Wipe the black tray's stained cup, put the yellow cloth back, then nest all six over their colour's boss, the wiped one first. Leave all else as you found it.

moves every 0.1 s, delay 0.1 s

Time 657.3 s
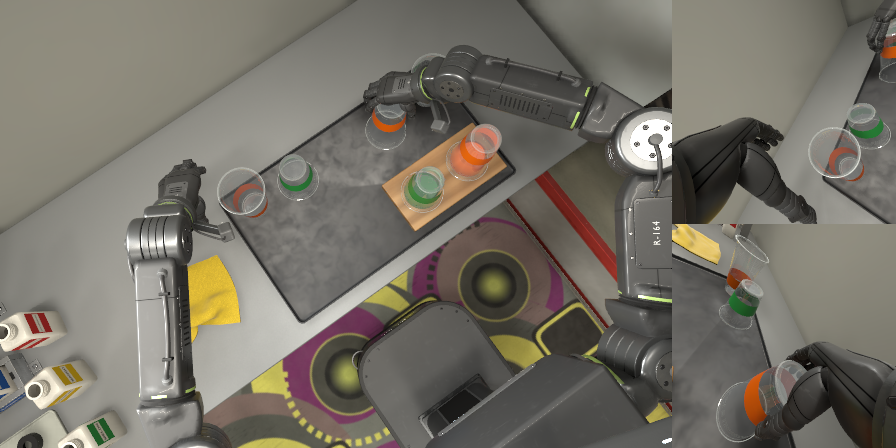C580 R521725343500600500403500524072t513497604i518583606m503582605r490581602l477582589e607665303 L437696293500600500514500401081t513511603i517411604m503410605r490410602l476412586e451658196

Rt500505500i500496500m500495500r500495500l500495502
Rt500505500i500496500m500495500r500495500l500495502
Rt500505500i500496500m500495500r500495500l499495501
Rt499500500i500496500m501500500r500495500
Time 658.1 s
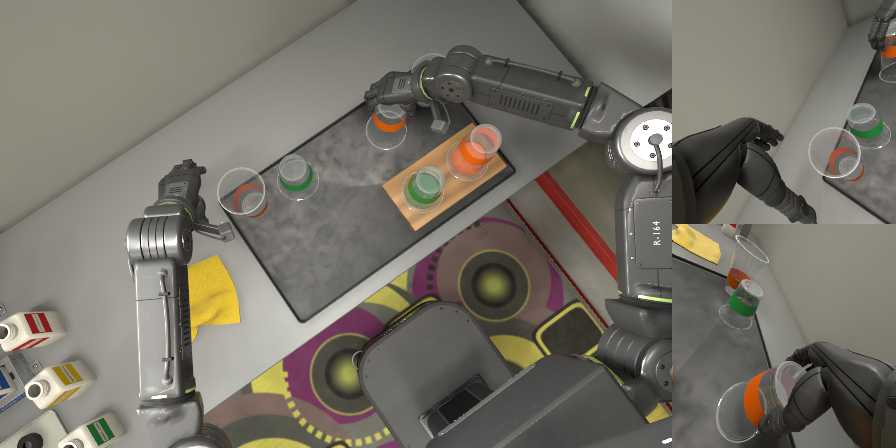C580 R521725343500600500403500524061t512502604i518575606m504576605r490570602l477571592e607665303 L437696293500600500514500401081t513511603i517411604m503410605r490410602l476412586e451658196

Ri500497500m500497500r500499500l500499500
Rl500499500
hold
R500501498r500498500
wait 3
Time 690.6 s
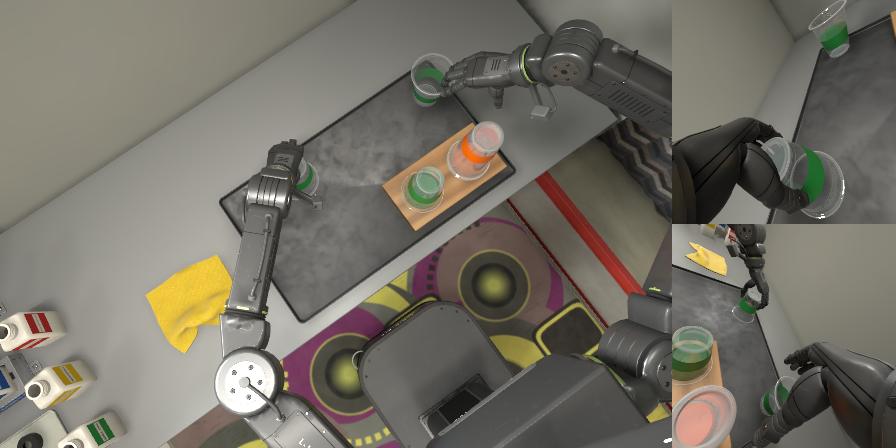C580 R555704342500600499404500529080t513489603i518589604m503590605r489590603l477588586e641668295 L473736316500600500488500401059t512496604i517425605m503425605r490430602l476417589e462683219

R477535543e454509517 L500500498
R478534541e452511515 Lm500503500
R481529534 Lt500493500r500502500e502497503
R486523526
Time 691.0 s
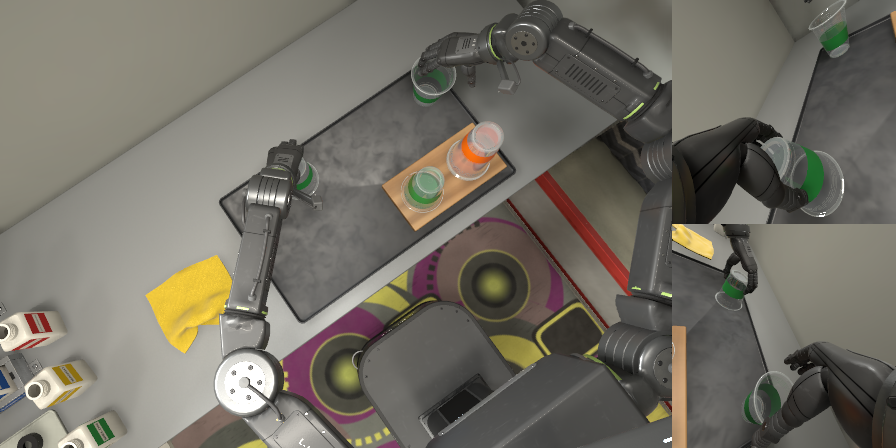C580 R547715357500600499404500529080t513489603i518589604m503590605r489590603l477588586e626671301 L473736316500600500488500401058t512495604i517426605m503425605r490430602l477429592e462683219

R492513514
R497507505
hold
R500501499
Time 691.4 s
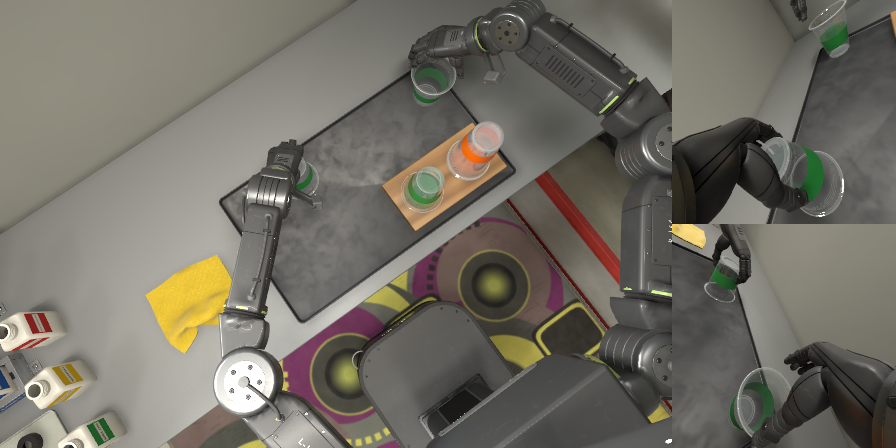C580 R544719363500600500404500529080t513489603i518589604m503590605r489590603l477588586e617673303 L473736316500600500488500401057t513495604i517426605m503425605r490430602l477430592e462682219

hold
hold
hold
L500483498
L500465498
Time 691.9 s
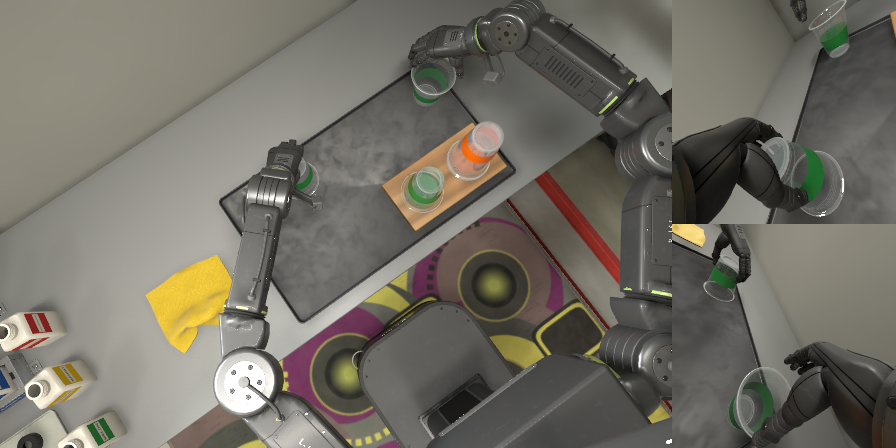C580 R544720363500600500404500529080t513489603i518589604m503590605r489590603l477588586e617674303 L473735316500600500488500401057t513495604i517426605m503425605r490431602l477430592e462682219

L500447498
L503439498
L511438497e504467502
L522442496e506466502
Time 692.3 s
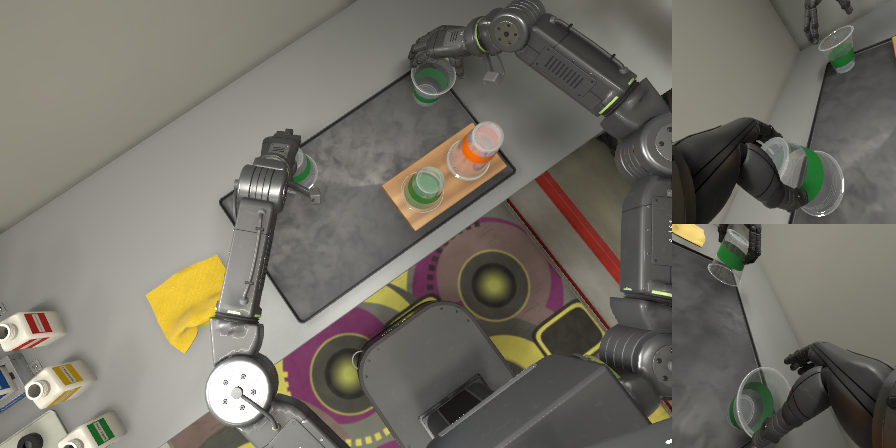C580 R544720363500600500404500529080t513489603i518589604m503590605r489590603l477588586e617674303 L473717316500600500488500401057t513495604i517426605m503425605r490431602l477430592e462675218

L538453494
L550463493
L559476492
L562486492
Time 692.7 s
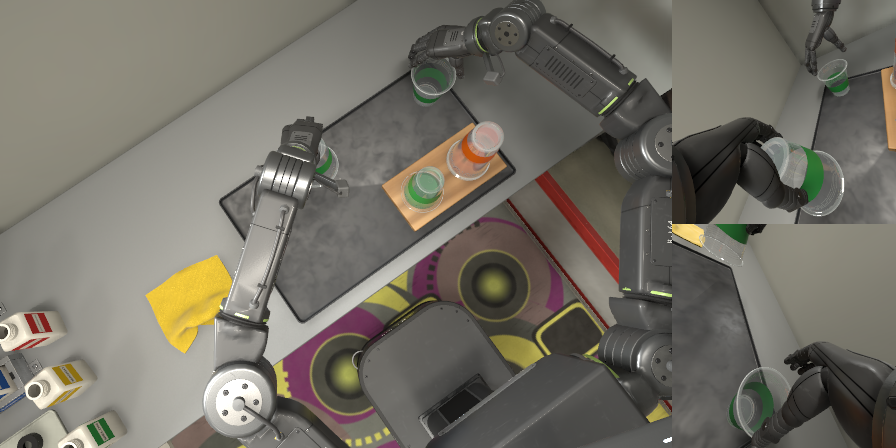C580 R544720363500600500404500529080t513489603i518589604m503590605r489590603l477588586e617674303 L487701314500600500488500401057t513495604i517426605m503425605r490431602l477430592e463664218

L565493491e516484511
L565496491e519485513
L566497491e522485515
L566497491
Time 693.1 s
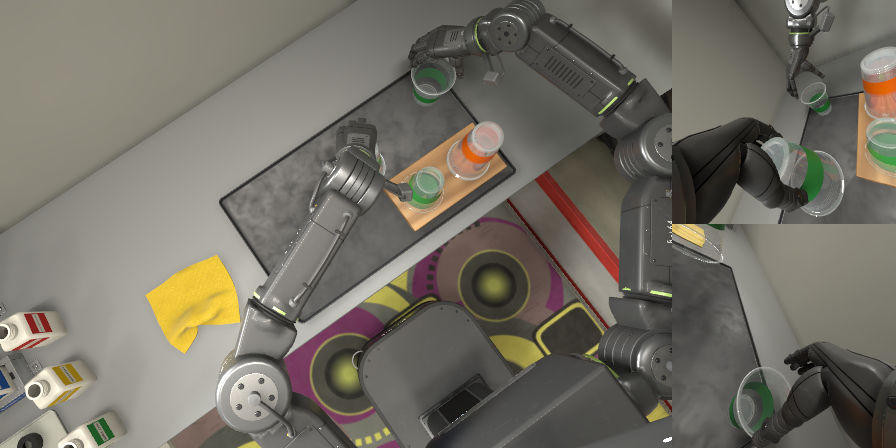C580 R544720363500600500404500529080t513489603i518589604m503590605r489590603l477588586e617674303 L510698311500600500488500401057t513495604i517426605m503425605r490431602l477430592e468658221

L565497491
L563498491
L554502492
L541506493
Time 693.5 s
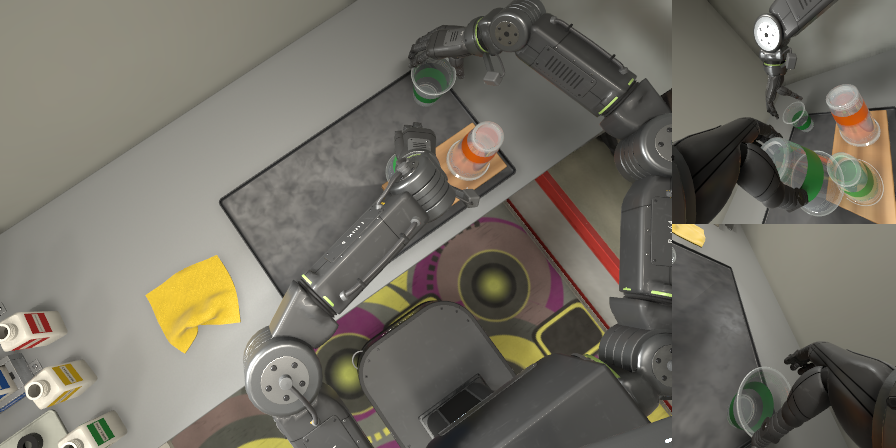C580 R544720363500600500404500529080t513489603i518589604m503590605r489590603l477588586e617674303 L532697308500600500488500401057t513495604i517426605m503425605r490431602l477430592e478654227

L524506495
hold
hold
hold
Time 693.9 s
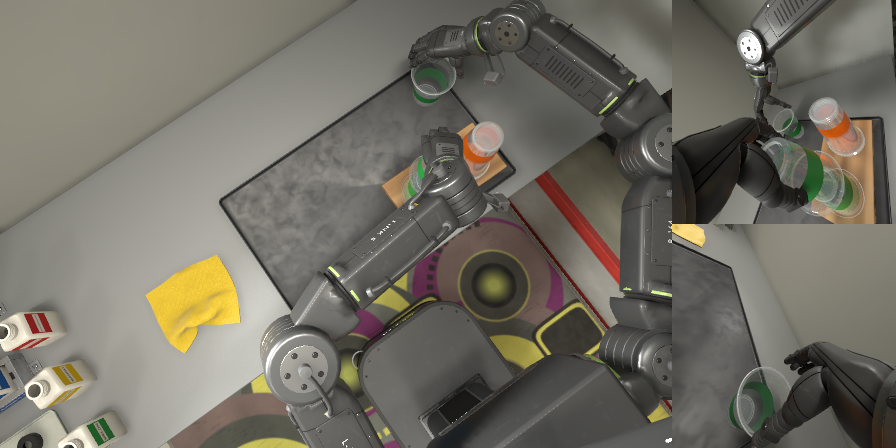C580 R544720363500600500404500529080t513489603i518589604m503590605r489590603l477588586e617674303 L541698307500600500488500401057t513495604i517426605m503425605r490431602l477430592e483653231

hold
L500514498e501502501
L500528498501500501500
L500540498501500502500
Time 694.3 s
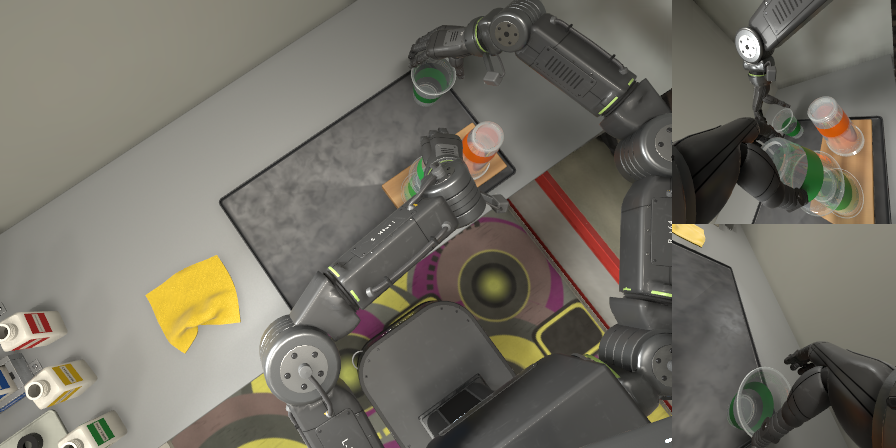C580 R544720363500600500404500529080t513489603i518589604m503590605r489590603l477588586e617674303 L541701307500600500487500401057t513495604i517426605m503425605r490431602l477430592e483654231

L500545498
L500548498
L500547498
L500541498e501518505
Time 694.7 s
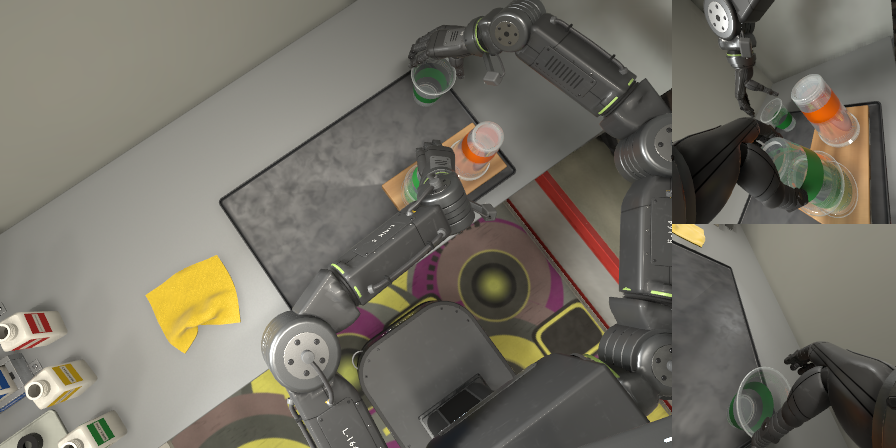C580 R544720363500600500404500529080t513489603i518589604m503590605r489590603l477588586e617674303 L541716307498600501488500401057t513495604i517426605m503425605r490431602l477430592e483660232

L500534498
L500526498
L500519498
hold
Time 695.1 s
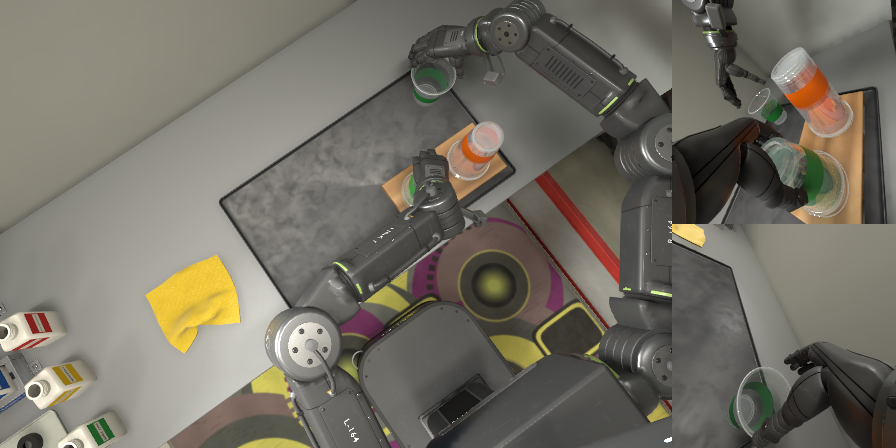C580 R544720363500600500404500529080t513489603i518589604m503590605r489590603l477588586e617674303 L541728307498600501488500401057t512495604i518426605m503425605r490431602l477430592e483666234

L499506498
hold
hold
hold
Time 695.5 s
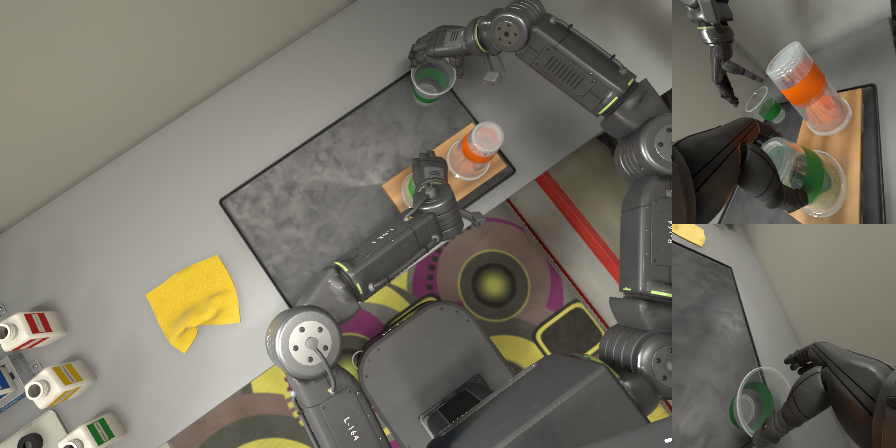C580 R544720363500600500404500529080t513489603i518589604m503590605r489590603l477588586e617674303 L541730307498600501487500401058t512496604i518426605m503425605r490430602l477430592e483667234

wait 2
Rt500497499i500504498m500502499r501500499
Rt500490495i500511494m500508496r500505497l500502499
Rt498484491i500517490m500515491r500512493l499507495
Rt498484488i500517488m500516489r500515491l499510492
Rt500489490i500513490m500510492r500514489l498514486
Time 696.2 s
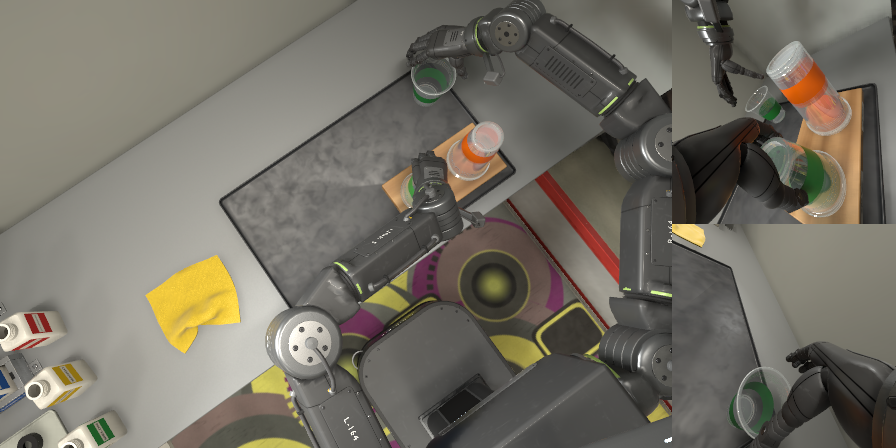C580 R544720363500600500404500529080t512480599i518597601m503598601r489595599l476591584e617674303 L541730307498600501488500401058t512496604i518426605m503425605r490430602l477430592e483667234

Ri500508493m500507494
Ri500503496m500504496r500506495
Rt501499499l499504495
R500503498t500502502i500494504m500496503r500497503l501499502 Lt500495501i500503501m500502500r500501500
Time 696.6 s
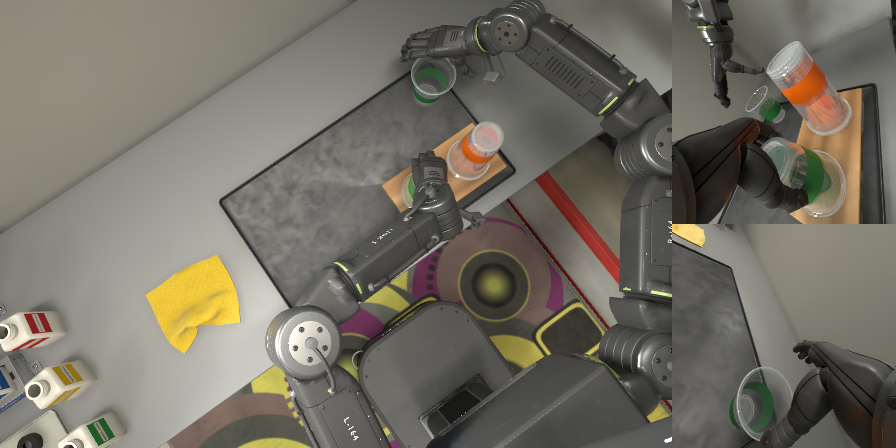C580 R544720363500600500404500529080t512469589i518610590m503610592r489609589l475602573e617674303 L541730307498600501488500401058t512496604i518426605m503425605r490430602l477430592e483667234

R500514498t500504504r500495504 Lt500499500i500501500m500501500r500501500
R500525499t500504504m500495504r500495504 Lt500501500i500499500m500499500r500499500l500499500
R500531499t500502502i500499500m501500500 Lt500501500i500498500m500498500r500498500l500498500
R500529499t500502502i500498501m500499500 Lt500501500i500498500m500497500r500497500l500498500
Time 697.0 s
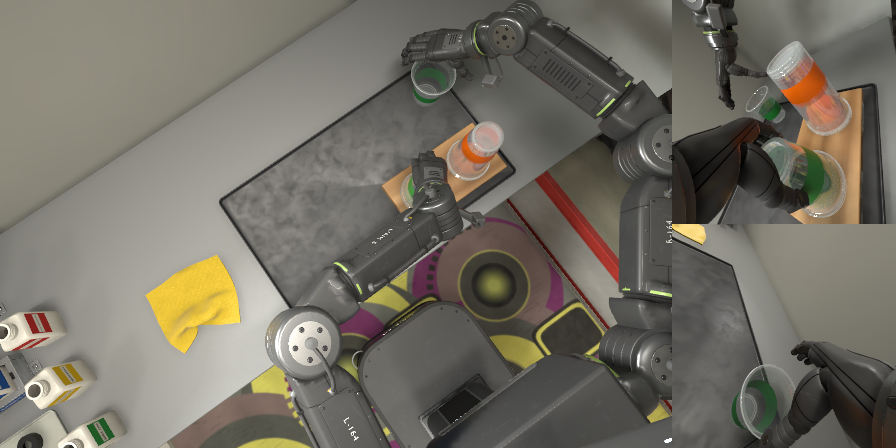C580 R544724363500600500404500529080t512472592i518605594m503606595r489606592l476601575e617676303 L541730307498600501488500401060t512497604i518425605m503425605r490430602l477429592e483667234

R500519498t500499500i500500501m500499501 Lt500502500i500497500m500497500r500497500l500497500
R500509498t500500499i500500501m500499500 Lt500506500i500495500m500494500r500492500l500495499
Rt500503501i500498501m500498501 Lt500511500i500492500m500490500r500485500l500489496
Rt500501501i500499500m500500501 Lt500510499i500491499m500491500r500488500l500489496
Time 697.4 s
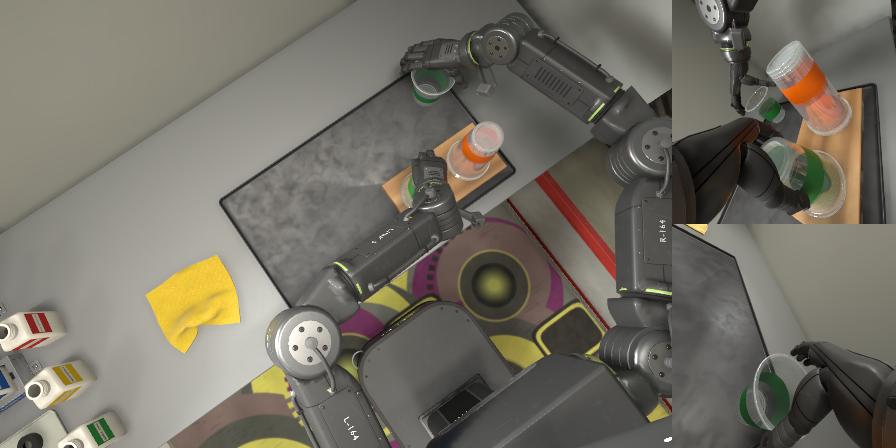C580 R545731363500600500404500529080t512473593i518605595m503605595r489605593l476601575e617680303 L541730307498600501488500401067t512500604i518421605m503420605r490425602l477425591e483667234

Lm500495500r500493500l500492496
Rt500499500i500501499 Lt500501500r500497500l500496498
Lr500498500
R500499498
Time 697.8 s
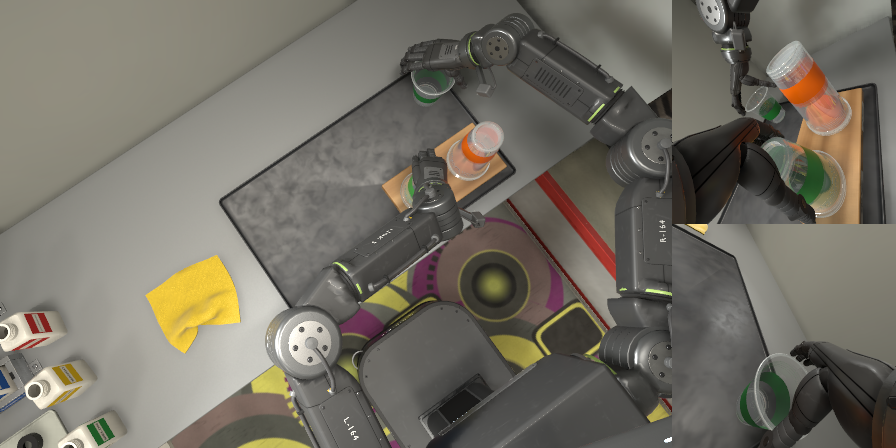C580 R545731363500600500404500529080t512474594i518603595m503605596r489605593l476601575e617680303 L541730307498600501488500401081t512510603i518412604m503412605r490413602l477416588e483667234

hold
hold
hold
Rt500503502i500498502m500496503r500497503l501498502 L497485497
Rt500505503i500497503m500494504r500495504l501497503 L493470494
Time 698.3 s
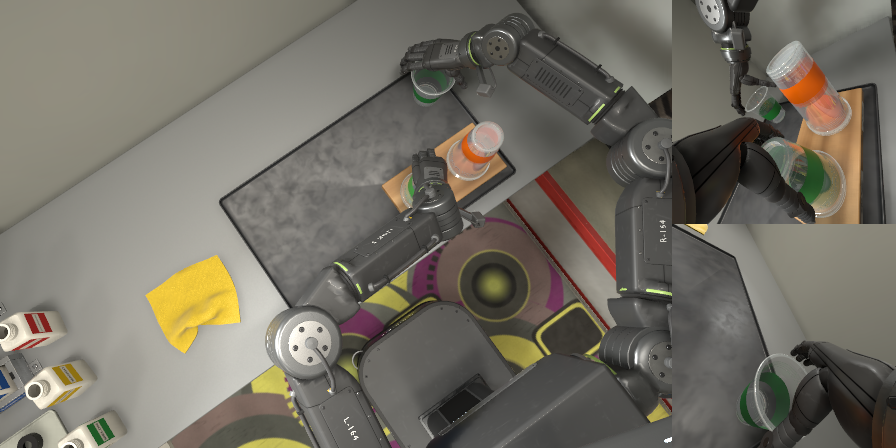C580 R545731363500600500404500529080t513474594i518604594m503605596r489605593l476601575e617680303 L541730307498600501488500401081t512509604i518412604m503412605r490412602l477413586e483667234

Ri500496503m500494504r500494504l501497503 L485457488
Rt500503502i500495504m500494504r500493504l500496504 L476454481e478472478
Ri500494503m500494503r500494504l500496504 L469454476e472472471
Rt500502501i500494504m500494503r500494503l500496504 L464457473e470474467
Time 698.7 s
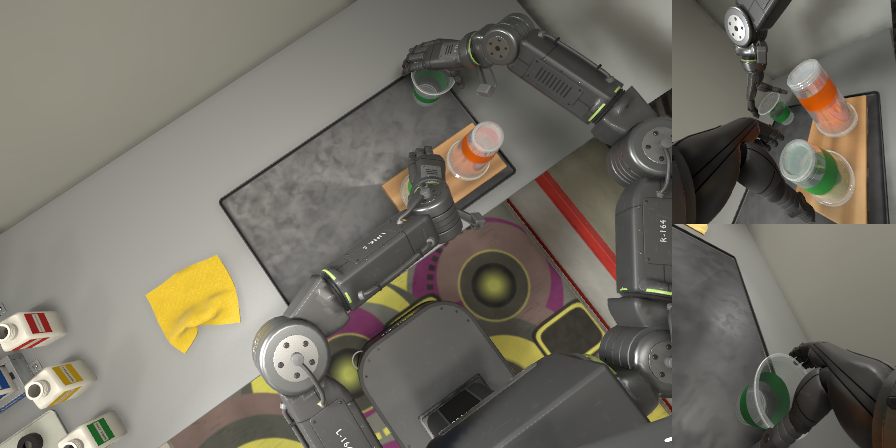C580 R545731363500600500404500529080t513479597i518600598m503598601r489598597l476597578e617680303 L536717304498600501488501401081t512509604i518412604m503412605r490412602l477413586e478660230

Rt500502501i500494503m500494503r500494503l500496503 L462460471
Rt500503502i500495503m500495502r500494502l500495503 L462463471
Rt500504502i500494503m500495501l500496503 L466468474
Rt500504502m500495500r500496501l500496503 L473475479
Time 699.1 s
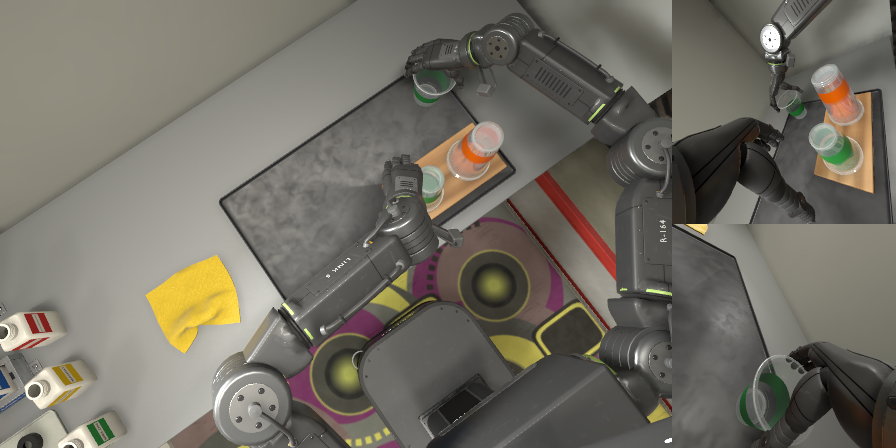C580 R545731363500600500404500529080t513482599i518592602m503591605r489591601l476591583e617680303 L523702295498600501488501401081t512509604i518412604m503412605r490412602l477413586e467652218

Rt500501500i500499500m500495500r500494500 L483485487
Rt500499500m500494501l500496503
Rt500499499m500494501r500495500
Ri500501500m500494501r500495500
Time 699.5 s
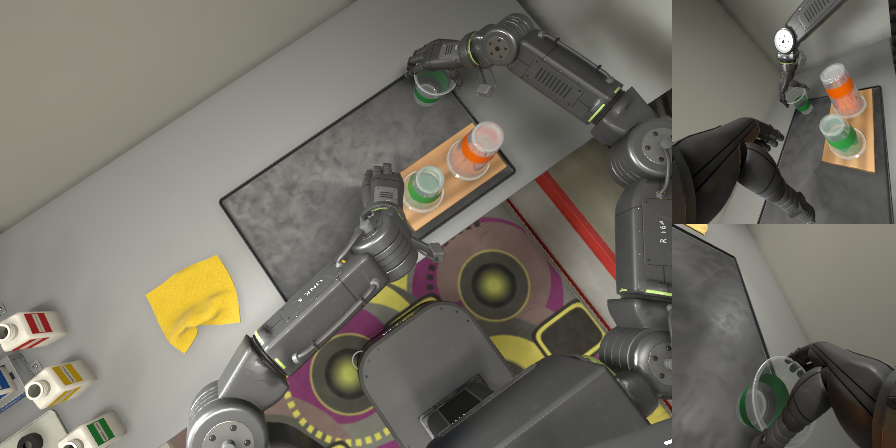C580 R545731363500600500404500529080t513483600i518591603m503584605r490584602l476587586e617680303 L516696290498600501488501401081t512509604i518412604m503412605r490412602l477413586e462650210

Rm500496500r500494500 L500500498
Rm500496500r500495500
Rm500496500r500495500
Rt500504502i500497502m500501500r500502500l500497502
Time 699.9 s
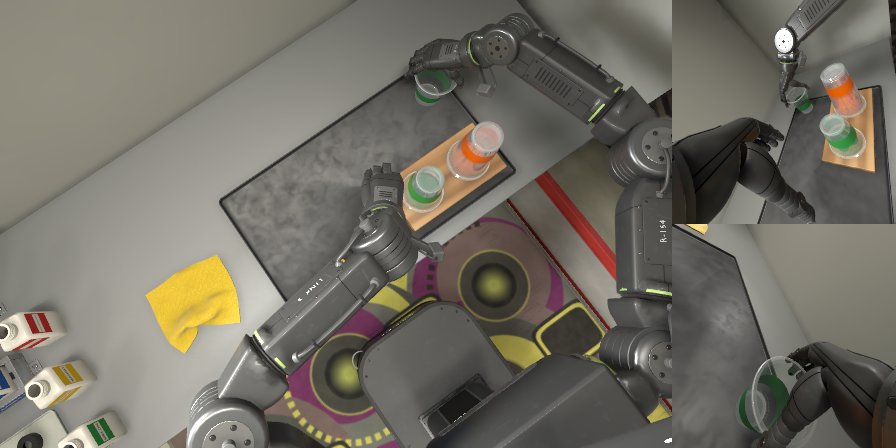C580 R545731363500600500404500529080t513482599i518592603m503579606r490578602l476585587e617680303 L516696290498600501488500401081t512509604i518412604m503412605r490412602l477413586e462650210

Rt500506503i500496502l501495502
Rm500500499
Rl500498501
Rt499502500r500499500
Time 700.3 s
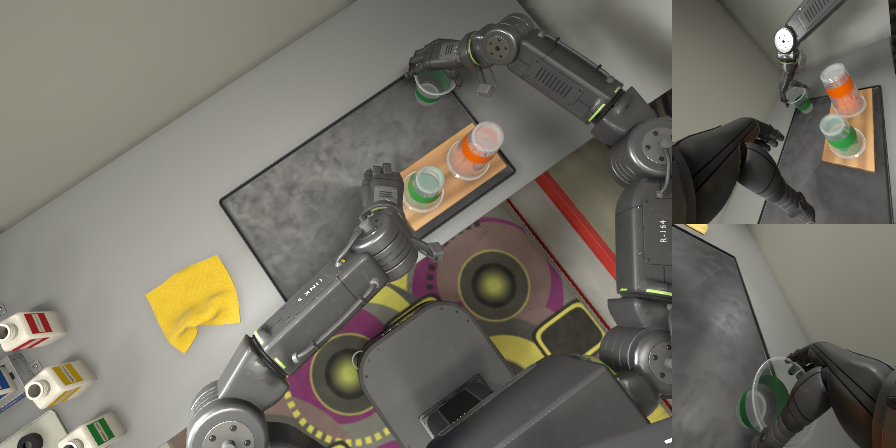C580 R545731363500600500404500529080t513485601i518591603m503580606r490579602l477581589e617679303 L516696290498600501488500401081t512509604i518412604m503412605r490412602l477413586e462650210

Ri500496501m500498500
hold
hold
R499488497497502502500 L496496497504500495500
R499476495494503505500t501502501i499500500 L492491497507500490500
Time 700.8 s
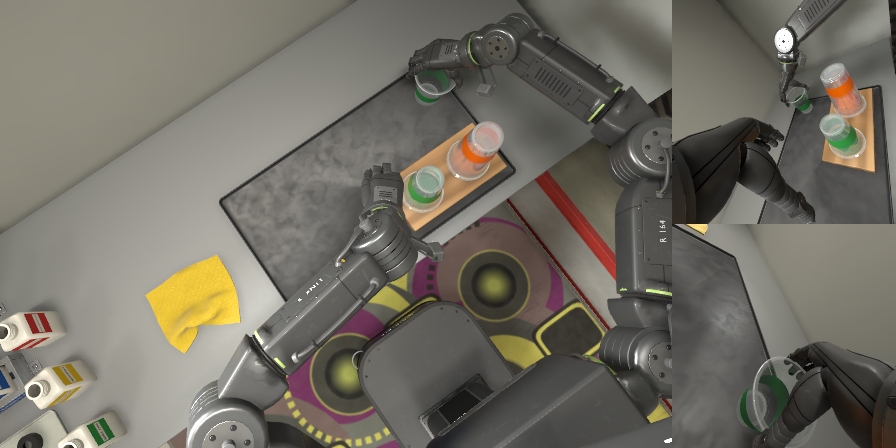C580 R545731363500600500404500529080t512486600i518588604m503579605r490579602l476581590e617680303 L516696290498600501488500401081t512509604i518412604m503412605r490412602l477413586e462650210

R497468491489505508500 L488486496510500485500
R496467487486506510500 L486485495511501482500e479516473
R494466482484507512500e507491499 L486484495512501481500
R492465477483507513500 L486485495512501481500
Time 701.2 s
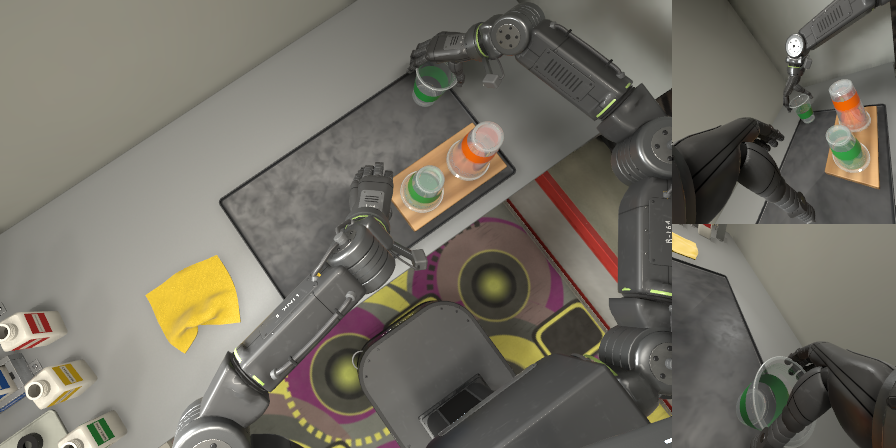C580 R544723361493599492406496533080t513486601i517589604m503579605r490579602l476581590e618678303 L514692290511599509488510401081t512509604i518412604m503412605r490412602l477413586e456654203

R490463471483508514500 L486484495512500481500
R489463468482508513500 L486484495512500481500
R489465467482508513500t499501500i501499501 L486485496512500480500
R489469469482507513500 L487485496513501480500
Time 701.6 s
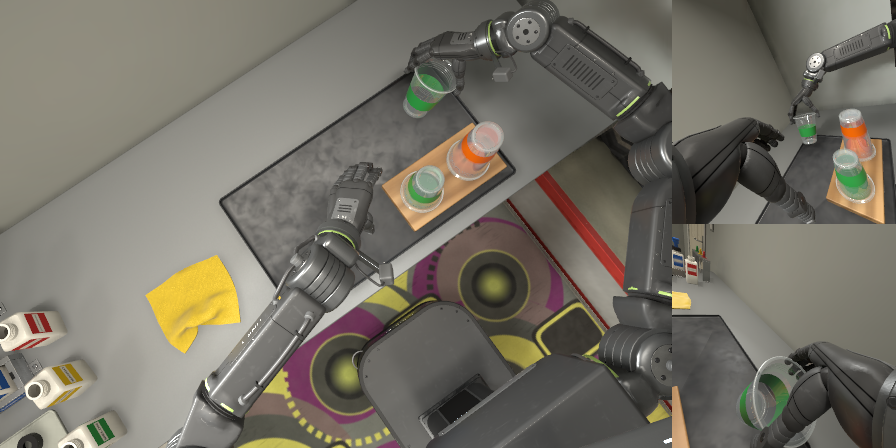C580 R539709351474592472411489545080t513486601i517589604m503579605r490579602l476581590e624675301 L509685289536590524492528404081t512509604i518412604m503412605r490412602l477413586e449661194

R489471470482507514500 L487485496513501480500
R490472471482507514500 L487485496512501481500
R490472471482508513500 L487486496512500481500
R490472470482508513500e514496495 L487486496512500481500
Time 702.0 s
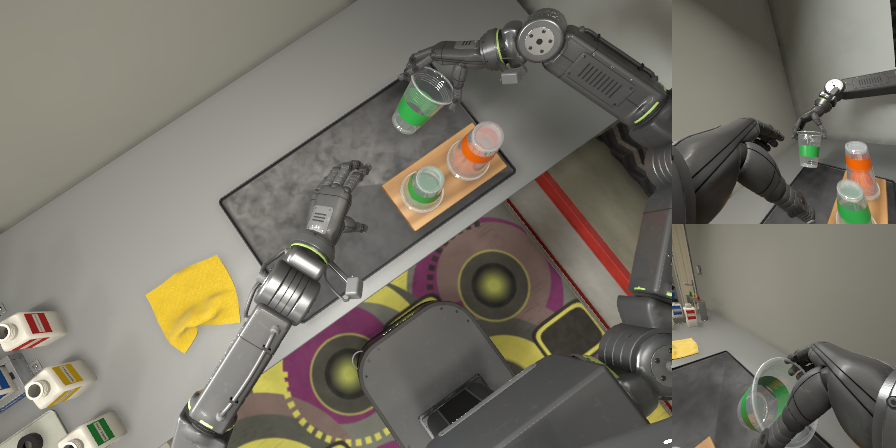C580 R535697340456579457418485555080t512485600i518590604m503579605r490579602l476581590e631675300 L505679288556575536500543410081t512509604i518412604m503412605r490412602l477413586e445670186

R490472470483508513500 L487486496513500480500
R490472470483507514500 L488486496513501480500
R490472470483507514500 L488486497512501480500
R490472470482507514500 L489486497512501481500
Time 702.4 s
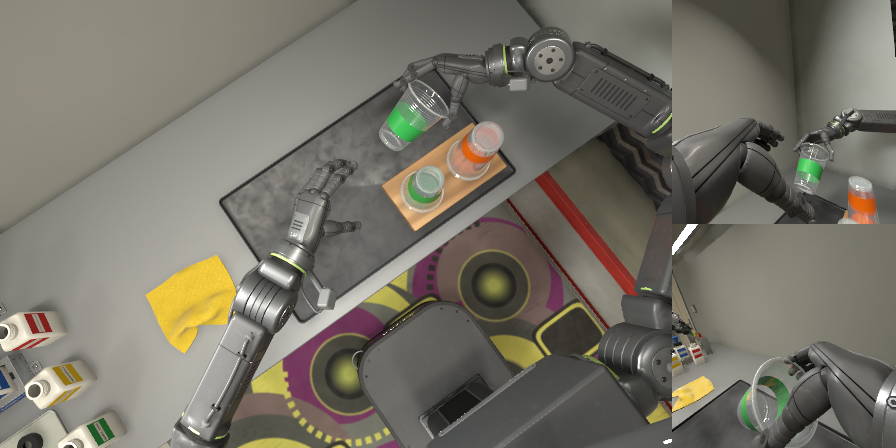C580 R531688331442563448425485565080t512485600i518590604m503579605r490579602l476581590e636674297 L501674288570557544510553416081t512509604i518412604m503412605r490412602l477413586e444679181

R489472470482507513500 L489486498512501481500
R490472470482507513500 L489486497513500480500
R489472469483507513500 L489487497513500480500
R490473469483508514500 L489487497512501480500
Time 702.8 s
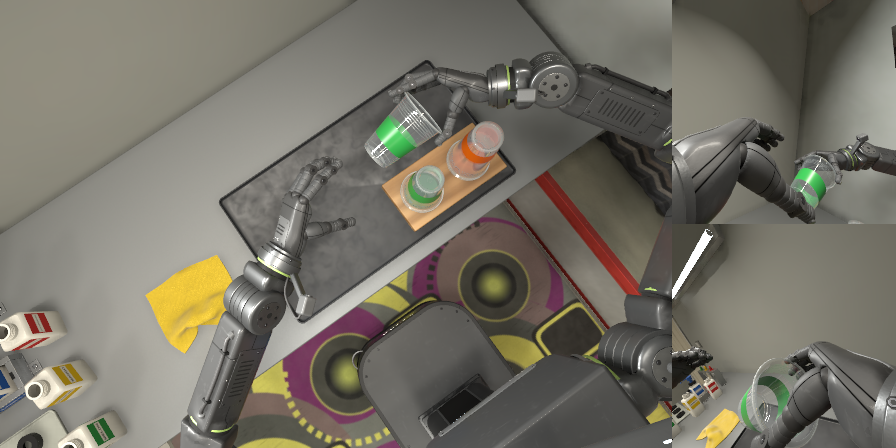C580 R526676320427538443435489575080t512485600i518590604m503579605r490579602l476581590e640673296 L497667287581529550524562425081t512509604i518412604m503412605r490412602l477413586e446694181

R489473469483508514500 L490489498511501482500
R489474470483507513500 L492491498509501485500
R490476473485506511500 L496495499506500491500
R492481477488505509500
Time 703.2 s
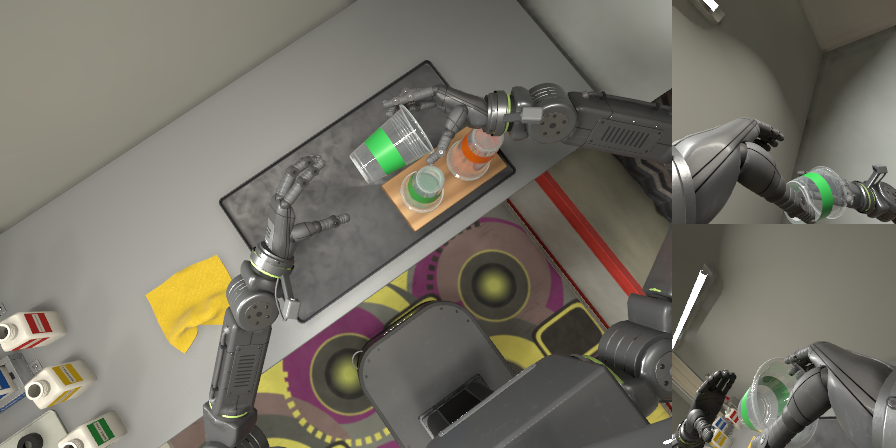C580 R522665310417513445444495583080t512485600i518590604m503579605r490579602l476581590e642670294 L493661287585505552537564433081t512509604i518412604m503412605r490412602l477413586e452710184

R496488484493503506500
L501500498
hold
hold
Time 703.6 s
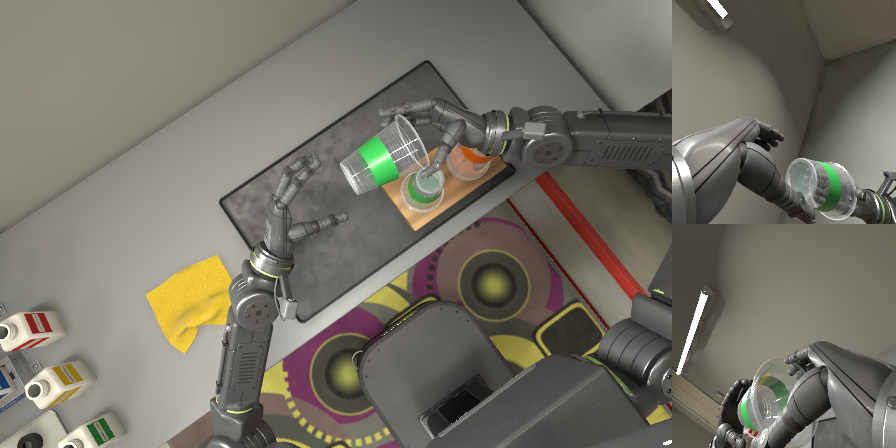C580 R519659304414500448448500586080t512485600i518590604m503579605r490579602l476581590e642662293 L492660287585500552540564435081t512509604i518412604m503412605r490412602l477413586e453713185

hold
hold
L508504504502501498500t500499500i500503501r500502500l500502501
L517506510503502496500t500496501i500505502m500501500
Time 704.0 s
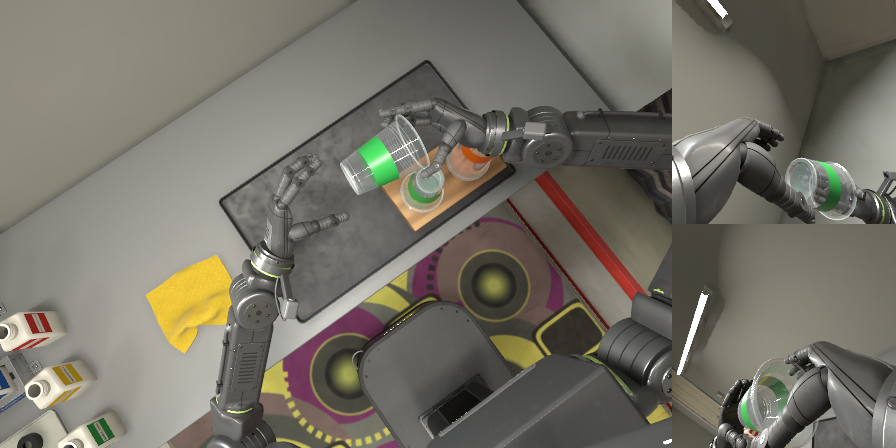C580 R519660304415500448448500585080t512485600i518590604m503579605r490579602l476581590e642662293 L493660287585500552540564435081t512509604i518412604m503412605r490412602l477413586e453713185

L525506515502503496500t500497501i500502501
Rt501502501i499498501 L528504516501502497500t500499500m500502500
L527502514t500501500
R500500498 L522500511
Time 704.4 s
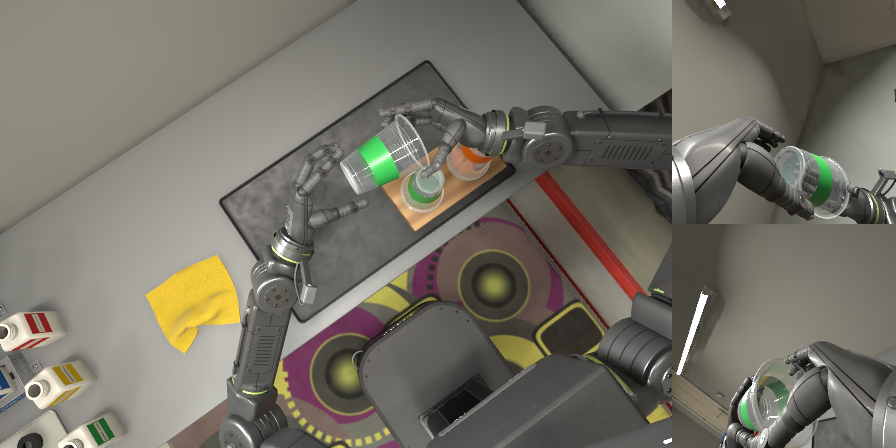C580 R519660304415500448448500585080t513485601i518590604m503579605r490579602l476581590e642662293 L501662292587495550541564435079t512506605i518415606m503413605r490414602l477415587e458717192

L514500506
hold
hold
L500500499
